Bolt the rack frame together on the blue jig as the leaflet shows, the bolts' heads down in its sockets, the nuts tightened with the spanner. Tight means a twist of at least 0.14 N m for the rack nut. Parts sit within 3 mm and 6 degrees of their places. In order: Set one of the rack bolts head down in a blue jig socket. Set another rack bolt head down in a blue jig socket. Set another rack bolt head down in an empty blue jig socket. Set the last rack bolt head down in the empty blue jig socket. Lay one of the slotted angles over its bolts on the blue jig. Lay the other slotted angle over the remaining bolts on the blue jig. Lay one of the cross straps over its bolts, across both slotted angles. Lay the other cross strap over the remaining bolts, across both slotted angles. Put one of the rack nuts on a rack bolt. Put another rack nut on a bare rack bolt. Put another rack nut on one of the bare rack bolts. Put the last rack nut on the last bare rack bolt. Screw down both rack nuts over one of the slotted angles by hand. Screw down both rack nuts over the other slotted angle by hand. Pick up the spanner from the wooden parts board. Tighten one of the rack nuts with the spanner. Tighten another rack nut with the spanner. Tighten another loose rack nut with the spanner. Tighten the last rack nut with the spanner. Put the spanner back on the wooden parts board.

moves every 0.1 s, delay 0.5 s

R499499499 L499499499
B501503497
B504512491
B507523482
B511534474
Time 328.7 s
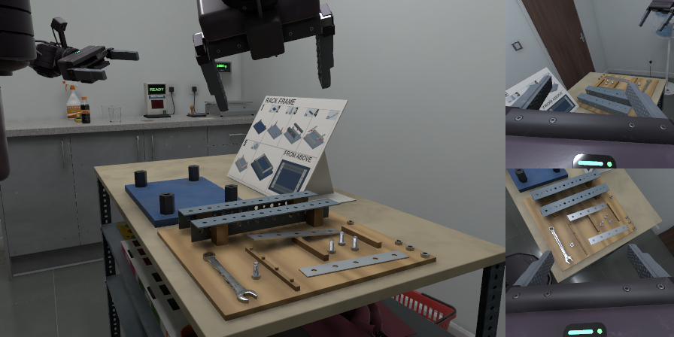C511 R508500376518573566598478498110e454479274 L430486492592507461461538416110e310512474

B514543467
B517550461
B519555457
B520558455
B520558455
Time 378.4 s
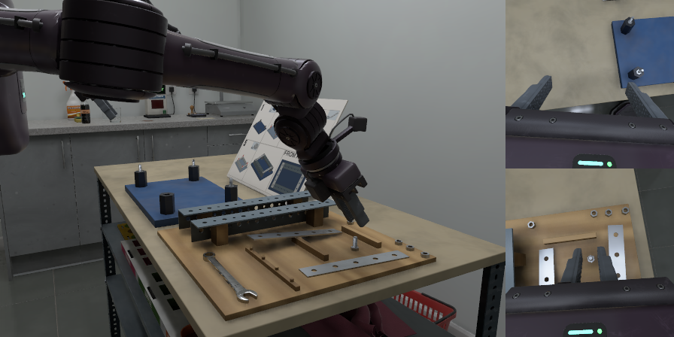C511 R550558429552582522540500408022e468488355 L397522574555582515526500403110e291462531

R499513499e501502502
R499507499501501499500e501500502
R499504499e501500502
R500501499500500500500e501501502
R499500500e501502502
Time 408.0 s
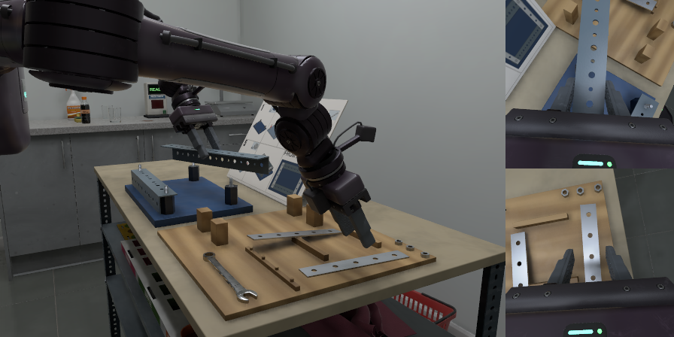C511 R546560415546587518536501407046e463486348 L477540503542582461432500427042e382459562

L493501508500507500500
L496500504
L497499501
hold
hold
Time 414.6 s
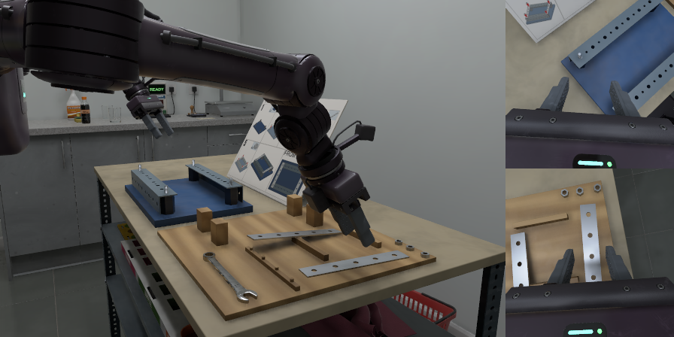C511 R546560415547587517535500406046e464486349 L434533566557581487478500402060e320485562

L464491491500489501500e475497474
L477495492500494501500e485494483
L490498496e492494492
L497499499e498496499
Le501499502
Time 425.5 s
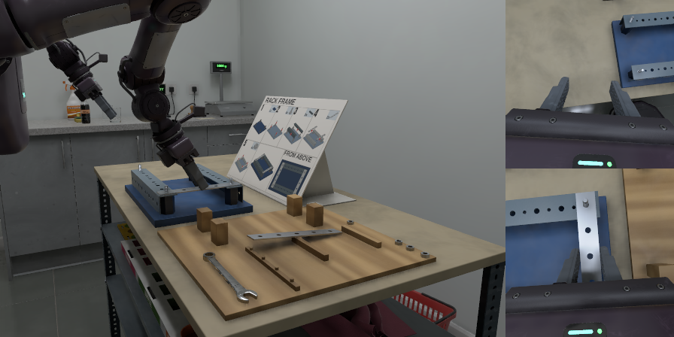C511 R473556489545586522544500410030e473460417 L397522574555582515526500403060e295492540

hold
R499494498
R501489497
R508483492
R517479485e502487477
R529481475501500499500e504488463
R539486466501500498500e506494452
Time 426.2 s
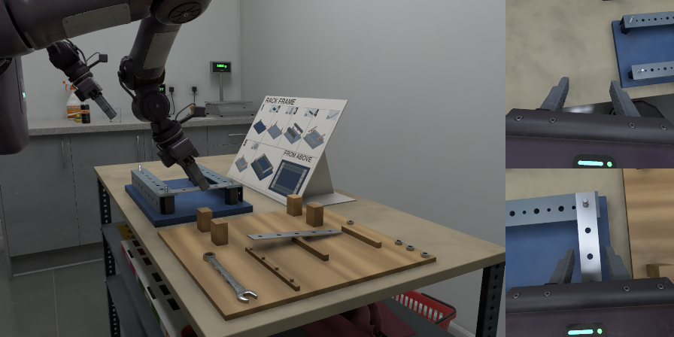C511 R473555489545586522544500410045e473460417 L397522574555582515526500403060e295492540

R546492461501500498500e505501445
R550497458501500498500e502506443
R552499457502500497500e497508444
R551500458502500497500
R549505459501500498500
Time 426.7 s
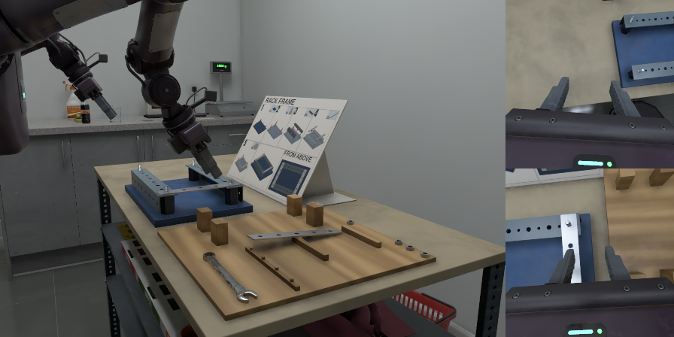C511 R486546479547585523544500410045e475455400 L397522574555582515526500403060e295492540

R546511462501500498500
R538520468501501498500e495525471
R530526474501501498500
R519524483
R509517491e501516496
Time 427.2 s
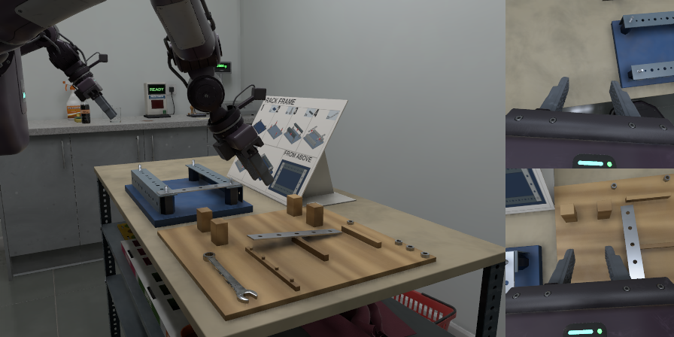C511 R514546456550583525544500410045e472460370 L397522574555582515526500403060e295492540

R503508496
R500502498
hold
hold
hold
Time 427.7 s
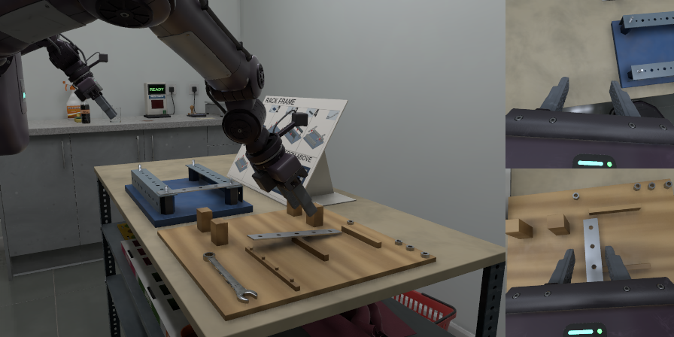C511 R528558444552582525543500410045e471471361 L397522574555582515526500403060e295492540

hold
R499499500
hold
R499500500
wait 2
R499499499
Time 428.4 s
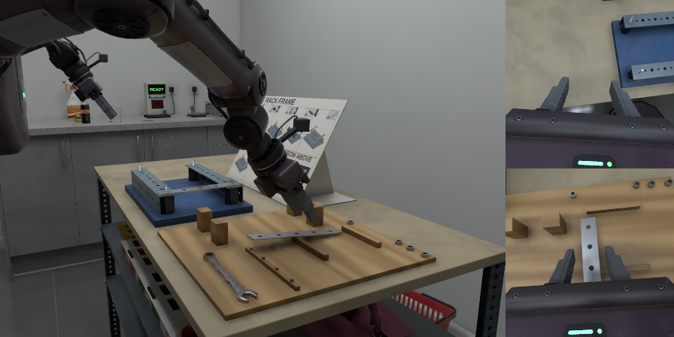C511 R529559444552581525543500410045e471472360 L397522574555582515526500403060e295492540

R499501499
R499504499
R499509498
R499514498
R499516499
R499514499
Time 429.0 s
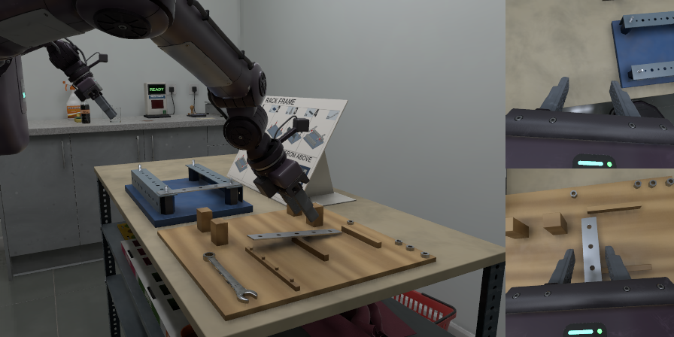C511 R528559444552581525543500410045e471472360 L397522574555582515526500403060e295492540

R499510499
R499506499
R499503499
hold
hold
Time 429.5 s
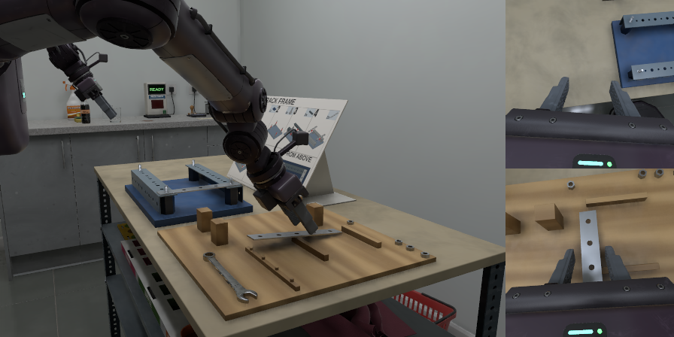C511 R528567444552582525543500410045e472475362 L397522574555582515526500403060e295492540

R500499499500500499495
hold
hold
hold
R499499499501500500495
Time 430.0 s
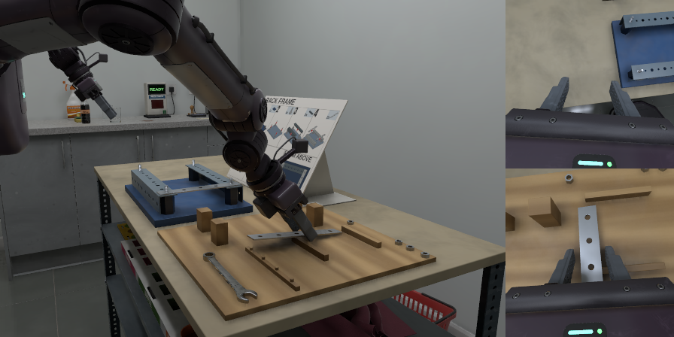C511 R528569444552581525543500410045e472476362 L397522574555582515526500403060e295492540

hold
R499500499500500500495
hold
R499500499500499500495
hold
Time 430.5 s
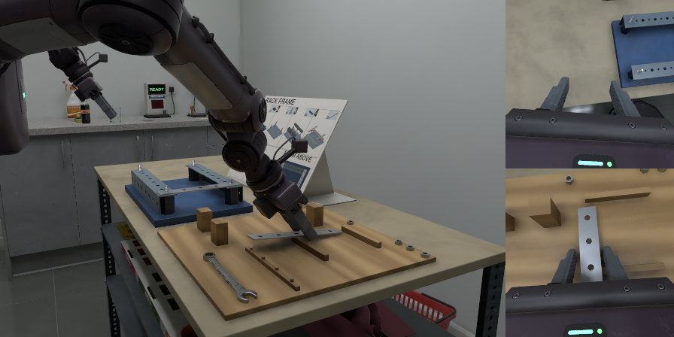C511 R528569444553581525543500410035e472476362 L397522574555582515526500403060e295492540

hold
hold
R500496499500500500505
R500490499
R500482500
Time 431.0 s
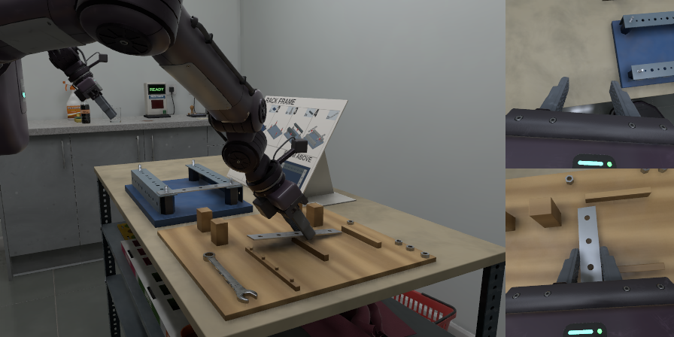C511 R528569444553581526544500410029e472476361 L397522574555582515526500403060e295492540

R499475500
R499469499
R500465499
R500468499e498486500
R499474499e498488500
R499482499
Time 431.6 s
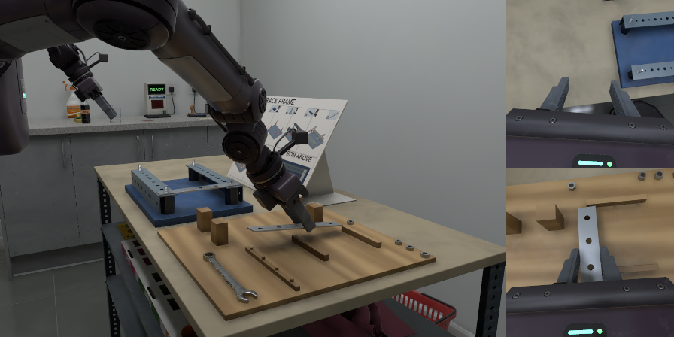C511 R528562444553581526544500410029e471474360 L397522574555582515526500403060e295492540

R500488499
hold
hold
R499499499
hold
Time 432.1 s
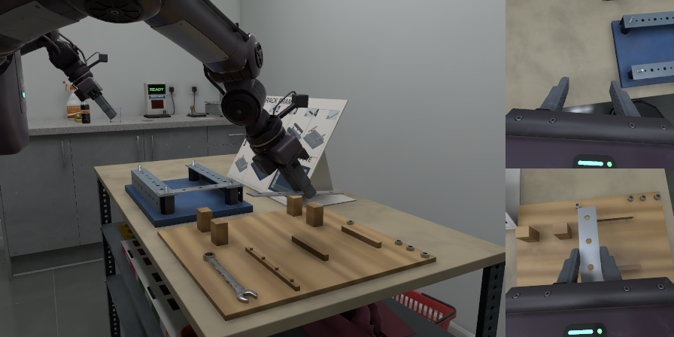C511 R528547443553581526544500410029e469468357 L397522574555582515526500403060e295492540

B500501500
B501507500
B502519500
B504532499
B505542499
B506549499
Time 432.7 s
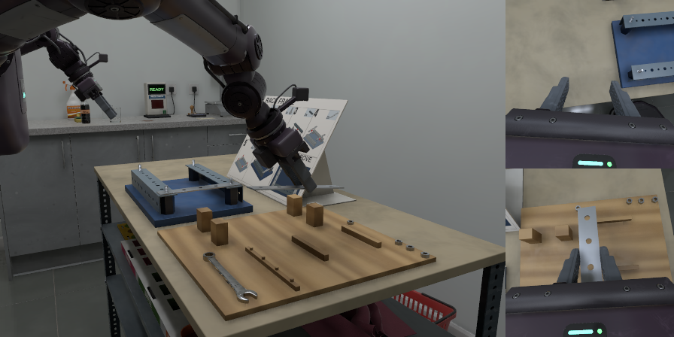C511 R528545444553581526544500410029e468468357 L397521574555582515526500403060e295492540

B506553499
B506552498
B505547498
B504539499
B503528500
